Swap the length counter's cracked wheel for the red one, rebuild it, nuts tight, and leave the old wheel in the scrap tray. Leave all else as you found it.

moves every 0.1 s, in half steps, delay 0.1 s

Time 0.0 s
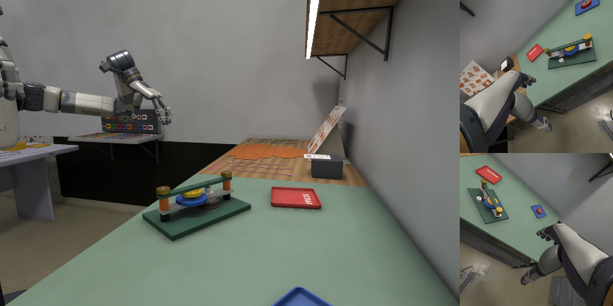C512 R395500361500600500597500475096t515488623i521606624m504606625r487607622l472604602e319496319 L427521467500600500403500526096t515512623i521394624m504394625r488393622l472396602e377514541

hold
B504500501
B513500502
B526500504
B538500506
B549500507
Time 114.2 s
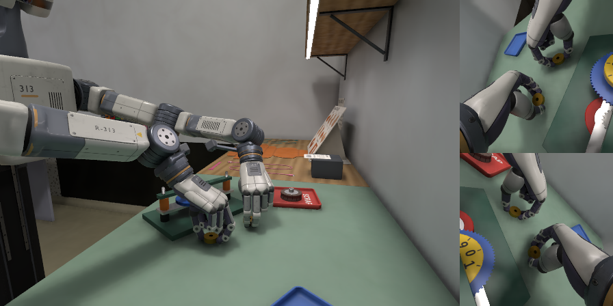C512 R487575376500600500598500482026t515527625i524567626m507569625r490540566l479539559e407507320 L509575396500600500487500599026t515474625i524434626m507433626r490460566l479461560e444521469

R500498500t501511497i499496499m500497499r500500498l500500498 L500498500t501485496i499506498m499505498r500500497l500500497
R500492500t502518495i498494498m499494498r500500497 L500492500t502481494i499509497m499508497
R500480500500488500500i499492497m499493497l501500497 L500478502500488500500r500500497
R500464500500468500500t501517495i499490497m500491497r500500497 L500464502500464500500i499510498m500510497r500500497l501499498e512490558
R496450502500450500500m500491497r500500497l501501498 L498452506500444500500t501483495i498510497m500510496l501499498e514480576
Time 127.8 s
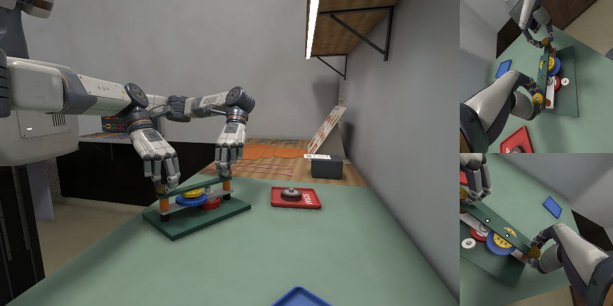C512 R458553393500600500576500435025t515526624i524565626m507568625r491541557l478541551e414497330 L494553427500600500528500596024t517473624i524435626m506434626r490459556l478458551e446512505

R498498498500410500500t500494500i500510500m500508500r500499502l500499501 L500498500500410500500t498506500i500492500m500493500r500500502l500501501
R498498500500402500500t500494500i500508500m500504500r499500504l500499504 L498500498498404500500t499506500i499492500l500502504
R498500500500406500500i500504500r500499504l500499503e440496436 L500500498498410500500t499503500i500495500m500497500r500501506l500501503e485476546
R498502498500408500500t500499500l501498503 L500500498500412502500i500499500r500501504l501501505e493482524
R498500498502410500500r500500502l501499504e447490453 L500500498500410500500l501501504e496508506
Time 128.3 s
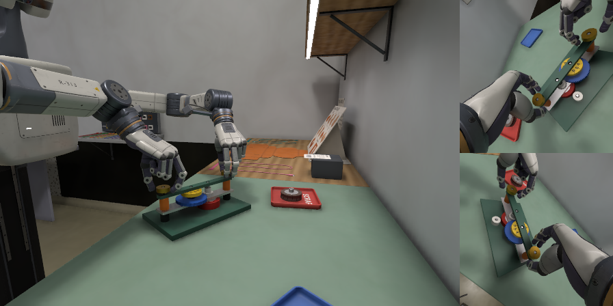C512 R458553392500600499600500503039t515520625i524574626m507574625r490540561l478540555e403495316 L494553427500600500456500590038t515480624i524426626m506427626r490460561l478460554e442509518

R498500498502408500500t500501500r500500502e457486465 L500500498500408500500r500500502l501501504
R500498500502412500500r500500502 L502500498498412500500r500500502
R500498500502416498500r500500502l500500502 L502500498500416500500r500500502l500500502
R502500498502420498500r500500502 L502502498500420500500r500500502
R502500498502420498500e504530502 L502500498500420500500r500500502
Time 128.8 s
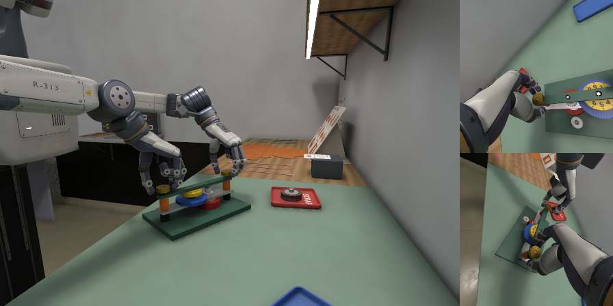C512 R457553392500600499570501571038t515521624i524574626m507573625r490540564l479539559e394493308 L494553426500600500406500535038t515479624i524427626m506427626r490460564l479461559e443509515

R502500500502418500500r500500502e514560510 L502500500500418500500e511502464
R500500500500414500500t500505500i500493500m500495500e525578521 L502500500502414500500t500495500i500506500m500506500
R500502498500402500500 L504502498502402502500
R500500498500398500500t500505500i500493499m500495500 L502502498502398502500t500495500i500507500m500506500
R502500500502428500500t500505500i500493499m499500500 L500502500502428502500t500499500i500507500m500506500
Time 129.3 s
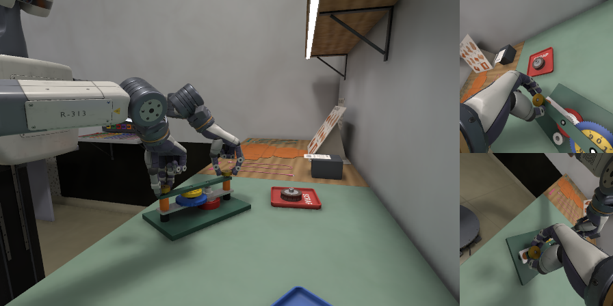C512 R457553392500600500501500600029t515525625i524568626m507570625r490540566l479539559e399506312 L494553426500600499409500459029t515476624i524432626m506432626r490460566l479461560e447510499

R502500500500470500500t500504500i500499500m500501500 L500500500502470500500t500501500i500507500m500501500
Rt500501500i499499500m500499500 Li500507499
Rt500506498i499496499m500496499r500501499l500500499 Lt500496499i499503499m500503499
Rt500513496i499492498m500492498r500500497l500500497 Lt500489498i498506498m500507498r500500498l500500498
R500500500500526500500t501516495i499491497m499492497l501500497 L498502498500526502500t501484496i498509497m500510497r500500497l501500497
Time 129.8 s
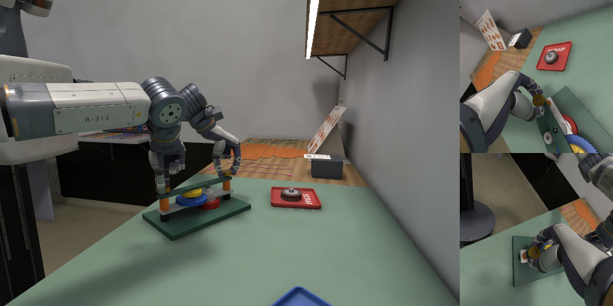C512 R458553392500600500478500598025t516528624i524566626m506568625r490540566l479539559e404508317 L495553426501600500420501440025t515475624i524437626m506434626r490460566l479461560e448511490

R500500500500570500500t500510497i499494498m500495498r500500497 L496502498500570502500t501483495i498510496m500510496
R500498502500598498500t500510497i499494498r500500497l501501498e449468449 L496500500500598502500r500500497l501499497
R500498502500598498500t501512497i498493498m500494498l500500498 L496500500500598500500t501485496r500500497
R500498500502590498500t501515496i498492498m499493498r500500497l500500498e467458471 L496500500498590500500l500500498
R500498500502584500500t501512497i499493498m499495498r500500497l500500498 L498500502498584500500r500500497l500500498
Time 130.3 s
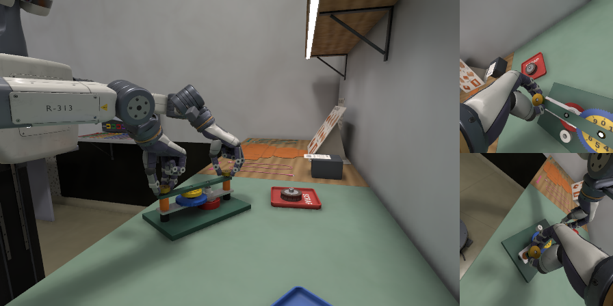C512 R457553392500600499541501591023t515528624i524565625m507567625r491540561l479540555e396503309 L494553426500600501400500499022t516473624i524437625m506435626r490460561l479460555e446510504

R500498500500580500500t501510498i499494499m500495499l500501498e494464494 L498500502498582500500e484496558
R502500500500580500500r499501497l500501498 L498500502500582500500r500499497l500499498
R502500500500584500500m500495499l500501498 L498500502500584502500e487488538
R502500500500588500500i499494498 L498500502498586502500
R502500500500592500500t500510497r500501499l500501499 L500500504498590500500t499485496i499510497r500499499l500499498
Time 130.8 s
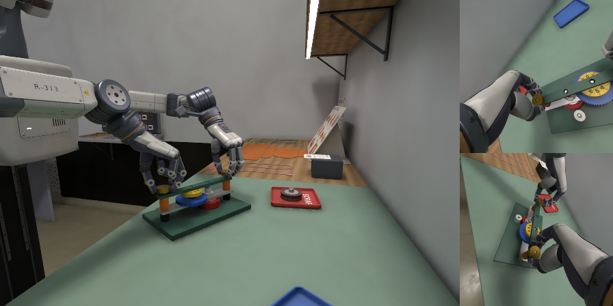C512 R457553392500600500591500542023t516528624i524565626m506568625r490541557l479541552e395497308 L494553426500600501425499566022t516473624i524437625m506435625r490459558l479459553e442509517

R502500500500592500500e551500547 L500500504498592500500
R502500500500594500500 L500500504500592500500
R502500500500596500500r500502499e562496568 L500500502500594502500r499499499
R502500498500600500500 L502500504500600502500
R502498498498590500500t501506499i499497499m500497499r500501500 L502500502498592502500t500491498i499506499m500506498r500499500
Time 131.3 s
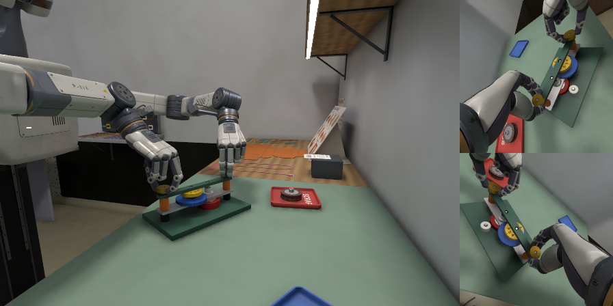C512 R458553393500600501592500462023t515528624i524565625m506567625r490542556l478542551e408497320 L494553426500600501496499600022t516473624i525438625m506434625r490458557l478458551e443511514

R502498498498554500500t500501500i500499500m500499500r500499500 L502498502498554500500t500498500i500501500m500501500r501500500
R500498498500504500500t500499500i500502500m500502500 L500498502500502500500t500502500i500498500m500498500
R498498498500448500500t501497500i500504500m500504500r500499500e471486459 L500498500502448500500t499503500i500496500m500496500r500501500e487496548
R498498500500412500500t501496500i500507500m500506500r500499502l500499501 L500500500500412500500t499506500i500491500m500493500r500501502l500501501
R496498500500402500500t500495500i500506500m500504500l501498503 L500498500500402500500t499506500i499490499m500494499
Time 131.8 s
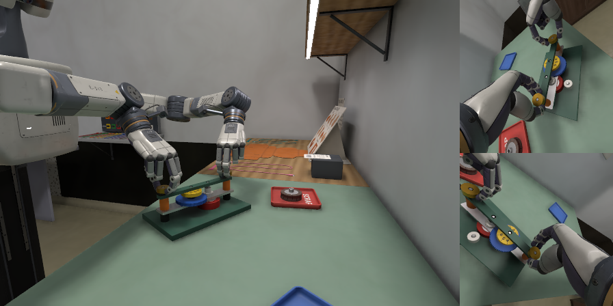C512 R458553392500600500588500453030t516524624i524567625m506570625r490542556l478542551e412498326 L494553427500600501506499600029t516476624i525434626m507431626r491458557l478458551e445512508

R496500500500404500500r500499506l500498505e438496432 L500500498498408500500t499503500r500501506l500502505
R498502498500408500500t500498500r500499504l500500504 L500500496498412500500i499498500m500499500r499501504l500501504
R500502498500408500500l500500503e447488451 L500500498498410500500m500501500l501502504
R498502500502408500500r500500502 L500500498500408500500i500502500r500500502l501501504
R498498500502410500500t500501500l500500502e469486477 L502500498500410500500r500500502l501500504
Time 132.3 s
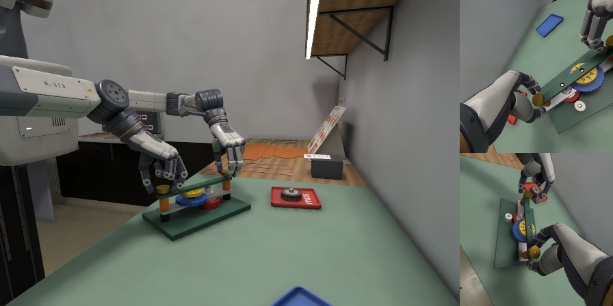C512 R458554392499600499595501532038t515520624i524572625m506573625r490540562l478540556e398496311 L494553426500600500432500573039t515480624i524426626m507427625r490460562l478461556e441508519

R500498498502416500500r500500502 L502498498500416500500r500500502
R502498498502418498500r500500502l500500502 L502500498500418500500r500500502
R502502500502418498500r500500502 L502502500500418500500r500500502
R502498500502420498500r500500502e512548510 L502502498500420500500
R500500500502416500500t500505500i500496500m500495500l501499501e523570519 L502502500500416502500t500496500i500504500m500504500
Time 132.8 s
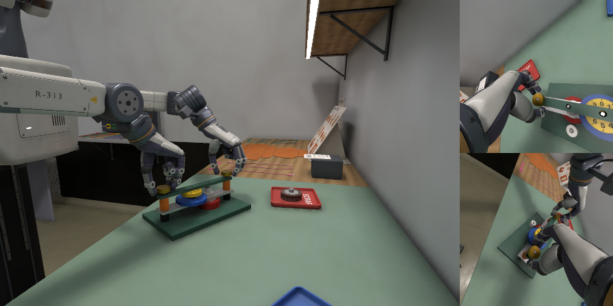C512 R458553392500600499549500587037t515521624i524572625m506573625r490540565l478540559e394496308 L494553426500600500400500509038t515480624i524427625m507427625r490460565l479461560e445507510

R500502498500404502500 L502502498500404502500
R500502498500396500500t500505500i500496500m500495500 L502500500502396500500t500496500i500504500m500505500
R500500500500424500500t499504500i500496500m500500499 L500502500502426500500t500496500i500504500m500505500
R500500500500464500500t499504500i500496500m500501500 L498500500502466502500t500496500i500504500m500505500
Rt499499500i500496500 L498500500500492502500t500496500i500504500m500499500
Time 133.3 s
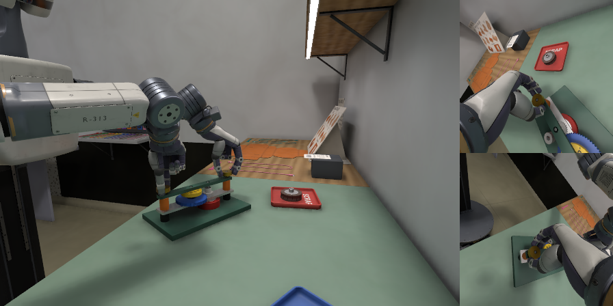C512 R458553392500600500478500598027t515527625i524567625m506569625r490540566l479539560e404508317 L495553426500600500420500441027t515475624i524434625m507433626r490460566l479461560e448509490

Rt500503499i499499500m500498500 Lt500501500i500504500m500499500
Rt501510497i499497499m500495499r500500498l500501498 Lt500499500i499500500m500502499
Rt502517495i499494498m500492497r500500497l501500497 Lt500493498i499502499m499506498r500500499l500500499
R500500500500506500500t501517495i499493498m500492497 L498500500500506500500t501489498i499504499m499507498r500500497l500500497
R500500502500542500500t501514496m500493498r500500497l501500497 L498500500500542500500t501489497i499505499m500507498
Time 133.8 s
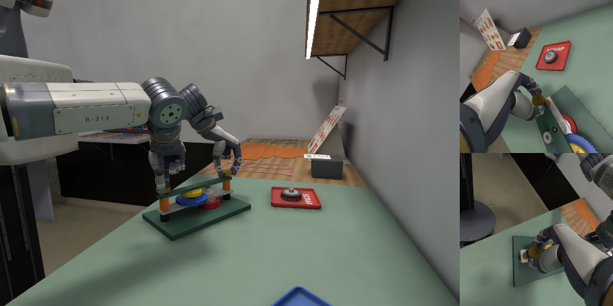C512 R458553392500600500478500598023t516529624i524566625m506568625r491540564l479539558e404508317 L495553426500600500420500440025t515473624i524435625m506432625r490460565l479461559e448509490

R500500502500586498500t500511498i499495499m499495499r500500497e453478453 L498500500500584500500t501489498r500500497e494490576
R500498502500600498500l500500498 L498500502500600500500i499505499m500507498r500500497l501499498
R500498502502592500500t500512497r499500497l500500498e461462465 L498500502500592500500t499488497m500508498l501499498
R502500502502588500500t501512497m500494498l500500498 L500500502500586500500t499487496i499507498m500509497r500500497l501499498
R502500502500582500500t501511497m500495498r500501497l500501498e488464490 L500500502498582500500t498485495i499508497m500510496r500500497l500500498
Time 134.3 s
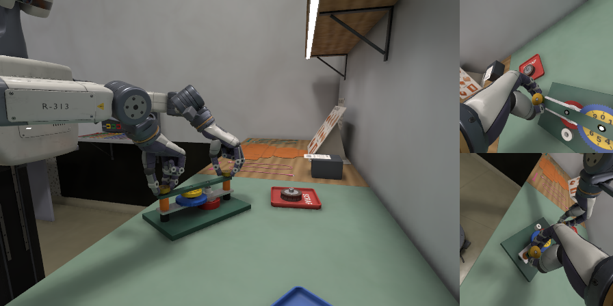C512 R457553392500600500546500589023t515528624i524566625m506568625r490540560l479539554e395502309 L494553426500600501400500505023t517472624i524435625m506433626r490460561l479460555e446508506

R502500502500580500500t501512497m500494498r500501498l500501498e498470498 L500500502498582500500l500500498
R502500500500580500500t501513496i499494498r500501498 L500500502498580500500i499507498r500499498l500500498e485488544
R502500500500584500500t501511497i499495499m500495499r500501499l500501499 L500500502500582500500l500499498
R502500500500588500500m500495498r500501499l500501499 L500500502500586500500
R504500500500590500500e545498539 L502500502498588502500r499499499
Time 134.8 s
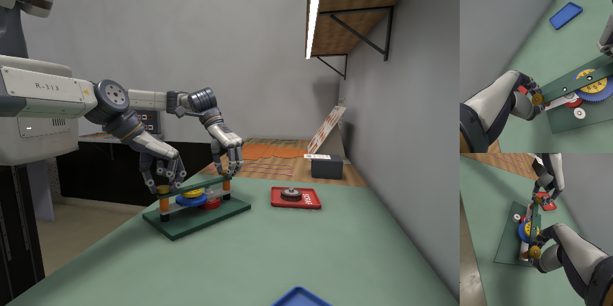C512 R457553392500600500593500537023t515529624i524566625m506568625r490541557l478541552e395497309 L494553426501600501429500570022t516472624i524436625m507433625r490459558l479459552e442507518

R504500500500588500500r499501499l500501499 L502500502498586502500
R504500500500588500500r499501499 L502500502498586500500
R504500498500594500500t501512496i499495498m500494498r499502499e560502568 L502500502500594500500t498485496r500499499l500499499
R504500498500604500500t501511497m500495498 L504500502500602502500
R502498498498586500500t500506499i500498500m500498500r500501500 L502498500500586502500t499493498i499503499m500505498
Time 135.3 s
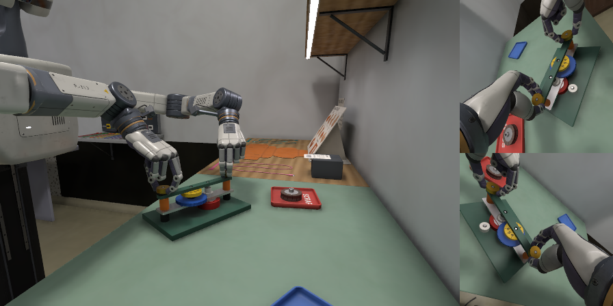C512 R458553393500600501587500450023t515528624i524565625m506567625r490543556l478542551e411498325 L494554427501600500509499600022t516472624i524436625m507433625r490458556l478458551e444511510

R502498498498544500500t500501500i500500501m500501500r500499500 L502498500498546502500t500500499i500501500m500501500r500501501l500501501
R500498498498492500500t500498500i500503500m500503500 L500498498500492500500t500502500i500498500m500498500
R498498498500438500500t501497500i500505500m500505500r500499500e467486455 L500498498502438500500t499504500i500496500m500495500
R498500498500408502500t500495500i500507500m500505500r500499502l500499502 L500498500502408500500t499505500i500493500m500493500r500501502l500500501
R496500498500402500500t500495500m500503500r500499506l501498503 L500498498500404500500t499505500i500493500m500495500r500501504l500500503
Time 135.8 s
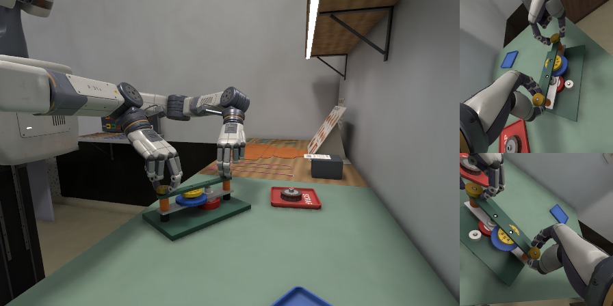C512 R458553392500600500590500456031t516524625i524569625m506571625r490542556l478542551e412498326 L494553427500600501502499600030t516475624i524432625m507430625r490459557l478459552e444511509

R496502498500406500500r500500505l501498506e438498434 L498500498498408500500t499503500i500495500m500498500r500501504l501502505
R498502500502406500500t500499500r500499503l500499503 L500502498498410500500i500498500r500500506l501501503e491502524
R498500500502404500500r500500502l500500502e447486453 L500502498498406500500l500500502e496518504
R498498500502404500500r500500502l500500502 L500500498500406500500i500501500l500500502
R498500498502410500500r500500502 L502500498500410500500r500500502
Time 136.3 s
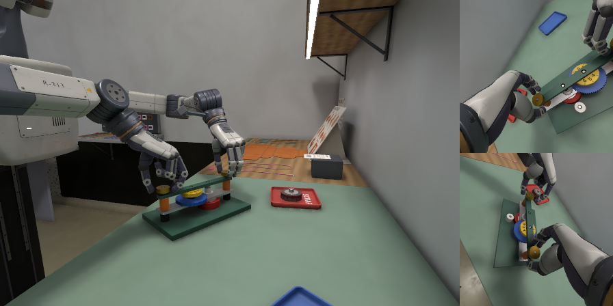C512 R458553392499600499593501536038t515520625i524573626m506573625r490541562l478540556e398495311 L494553426500600500429500570038t515479624i524426625m507427625r490460564l478460557e441511519

R500500498502414500500r500500502 L502500498500416500500
R502500498502418498500r500500502l500500502 L504500498500418500500l501500501
R502500500502420498500r500500502 L502502500500418500500
R502500500502418500500l501500501e516548514 L502502500500418500500e511504460
R500500500500412500500t500506500i500494500m500496500r500499501l501499501e529566525 L502502500502412502500t500496500i500505500m500505500l500501501
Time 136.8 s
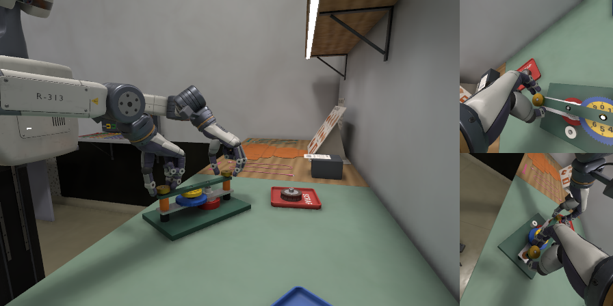C512 R458553392500600499546501589037t515520625i524573626m506573625r490541565l478540559e395497308 L494553426501600499400501505038t515479624i524427625m507427625r490460566l479460559e444512509

R500502498500400500500 L502500498502400502500
R500502498502402500500i500494500m500496501 L502500498502400502500t500496500m500505500
R500500500502438500500t500505500i500494500m500496501 L500502500502438500500t500497500i500505500m500505500
R500498502500476500500t499505500i500499500m500495500 Lt500497500m500505500
Rt499500500m500497500 Lt500497500i500505500m499500500
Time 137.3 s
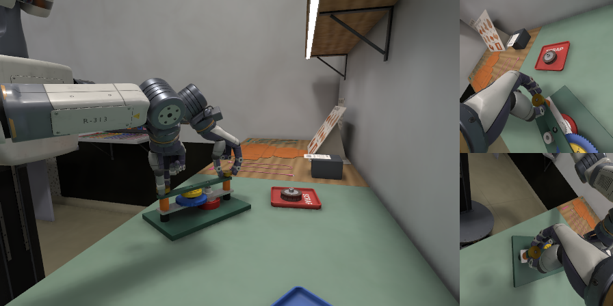C512 R458554392500600501479499598026t516527625i524566626m506568626r490540566l479539560e404508317 L495553426500600500420500440027t515475624i524434625m507433626r490460566l479461559e447513490

Rt500506498i499496498m500497498l500500499 L498500500500500502500t499502500i500505500
Rt501513496i499492498m500494497r500500497l500500498 Lt500497499i499502499m500504498
R500500500l501500497 L498500500500502500500t500491498i499504498m500508497r500500497l501499498
R500500500500534500500t500512497r500500497 L498500498500534500500t501489498i499504498
R500500500498578500500t500512497r500500497l501501497e457482455 L498500500500578500500t500489498i499506499m500507498r500500497l501500497e494490574
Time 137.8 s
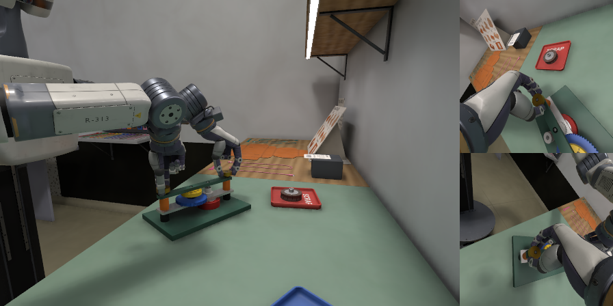C512 R458553392499600500480500598024t516527624i524565625m506567625r490540563l479539557e404508317 L495554426500600500418500442024t516473624i524436625m506433625r490460564l479461558e447513490

R500500500500600498500e449462449 L496500500500598500500i499506499m500508498r500500497l500500498
R500500500500596498500t501514496i499493498m499493498r500500497l500500498 L496500502500596500500t500489497r500500497l500500498
R500500500502588498500t502516496i498492498m499492498r500501497l500500498 L498500500500588500500t499488497i499508498m499509497r500500497l500500498
R502500500500582500500t502517495m500491497l500500498e484466486 L498500502498582500500t499486496i499509497m499510496r500500497l501499498
R502500500500582500500i498491498r500501497l500501498e498462500 L500500502498580500500l501499498
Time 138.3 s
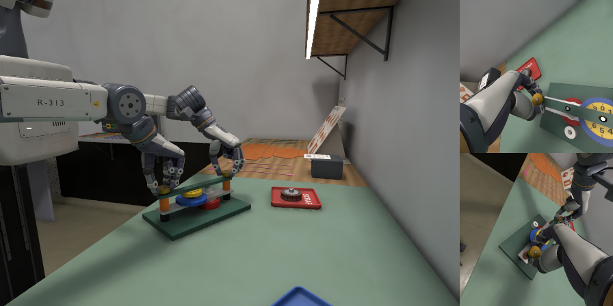C512 R457554392500600500556500583023t515528624i524565625m506567625r490540559l479539554e394501308 L494553426500600501401500517022t517472624i524436625m506434626r490460560l479460555e445512508

R502500500500582500500l500501498 L500500502498582502500t498487496r500499497l500499498e485490546
R502500500500584500500r500501498 L500500502500584502500i498507498l500500498
R502500500500588500500 L500500502500586500500e491490524
R502500500500594500500m499492497r500501499l500501499 L500500504498592500500t498486496r499499499l500499499
R502500500500594500500 L502500504498592500500
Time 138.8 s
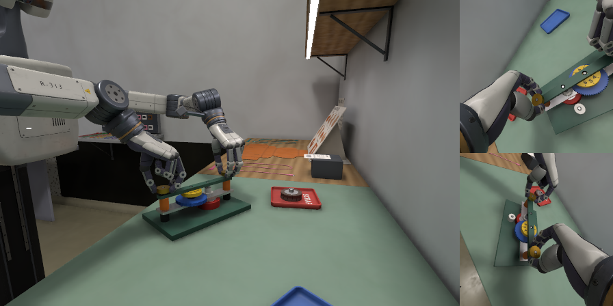C512 R458554392500600500597500524023t515528624i524565626m507567625r490541557l478540552e397496310 L494554426500600501438499578022t516472624i524437625m505434625r490459557l479460552e442510518

R502500500500594500500 L502500502498592500500
R502500498500596500500r499501500e560502566 L502500502500596500500r500498499l500499499
R502500498500602500500 L504500502500602502500
R502500498498584500500t501508498i499496499m500496499r500501500 L502498502500586502500t499493498i500504499m500505498r500499500
R502498498498546502500t500501500i500501500m500500501r501499500 L502498500498548502500t500501500i500501500m500501500r500501501l500501501
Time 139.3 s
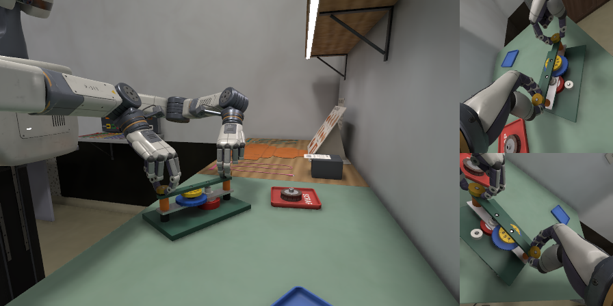C512 R458554393501600501582500443023t515528624i524565626m506567625r490542556l478541551e411497325 L494554427500600500517500599022t516472624i524436625m505434625r490457556l478458551e444514509

R500498498498492502500t500498500i500503500m500502500 L502498500500492500500t500502500i500498500m500498500e498494508
R498498498500438500500t500497500i500505500m500505500 L502498500502438500500t499504500i499496500m500495500e486494554
R498498498500408500500t500494500i500508500m500507500r500499502l500499501 L500498500502408500500t499505500i500491500m500493500r500501502l500500501
R498500498500400500500t500494500m500504500r499499506l501498505e438490428 L500500498500400500500t499504500i500492500m501494500l500500501
R498500500500404500500t500497500i500504500r499499505l500499504 L500500498498406500500i500494500m501497500r500501506l501502504
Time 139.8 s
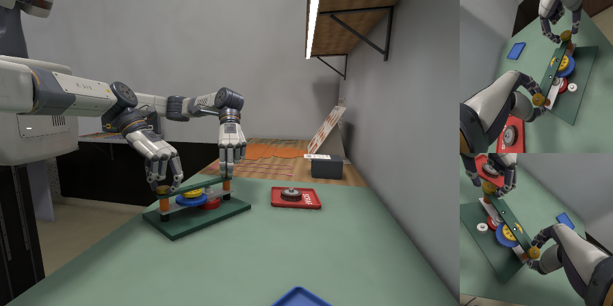C512 R458553392500600500596500473035t515522625i524571626m506573626r491541557l478541551e409497322 L494553427500600501484499599034t516478624i524430625m505428625r490459558l478459552e443513513

R498500500502406500500i500501500l500499503 L500500498498408500500t499501500i500499500m501500500r500501504l501501503
R498500500502406500500t500501500r500500502l500500502e447488451 L500498498498408500500
R498502498502408500500r500500502 L500500496500408500500r500500502l500500502e506494486
R498500498502414498500i500499500r500500502l501500502 L502500498500414500500r500500502
R500500498502416498500r500500502 L502502498500416500500r500500502
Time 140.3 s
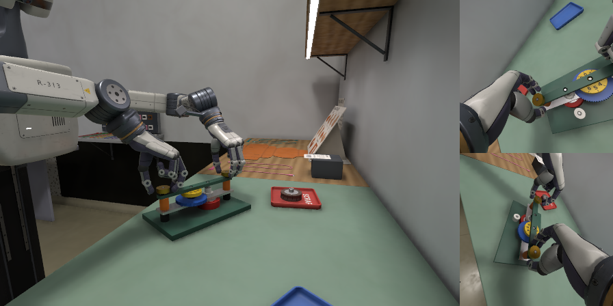C512 R457554392499600499586501550038t515521625i524573626m506573626r490540563l478539556e396494309 L494553426500600500418500558037t515479624i524427625m506427625r490460563l478460556e442509518

R502498498502418500500r500500502l500500502 L502502500500418500500r500500502l500500502
R502498500502420500500r500500502l500500502 L502502498500420500500r500500502e518494443
R502500500502420500500r500500502e516552514 L502500500500420500500
R500502500500414500500t500506500i500493500m500494500e529572525 L502500500500414500500t500496500i500505500m500505500l501501501
R500504498500402500500 L502500500500402502500l501501501
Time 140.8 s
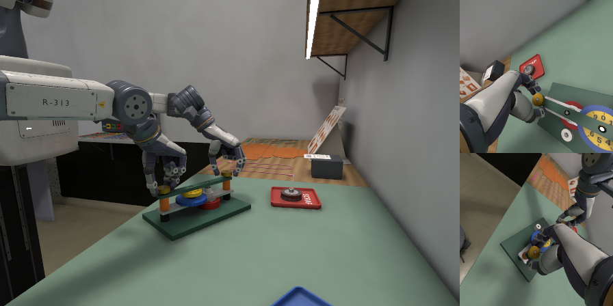C512 R458553392499600500532500595037t515521625i524572626m506573626r490540566l478539559e396499309 L494553426500600499400500490037t515479624i524427625m506427625r490460566l478460559e446509506

R500502500502402500500i500493500m500494500 L502502498502402502500i500505500m500505500
R502498500502434500500t500505500i500493500m500499500 L500502498502436502500t500497500i500505500m500505500
Rt499500499i500498499m500499499 L498502500502474500500t500497500i500505500m500505500
Rt499507498i499495498m500496498r500500499 Li500505500m500501500
R498500500t500513496i498492497m500492497r500500497l501500497 Lt499501500i500506500m500500499
